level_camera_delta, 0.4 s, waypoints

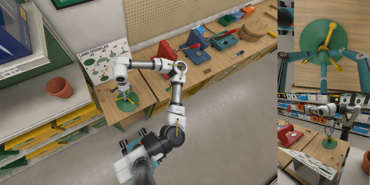R -101 783 340, 0 100 0, -8 0 100, 25, tips 0 -21 198, 17 9 198, -15 9 198. Camera 907, 0 91 42, 100 0 0

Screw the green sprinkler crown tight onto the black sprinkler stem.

R499500499500624500485t500512497i484489494m515491494
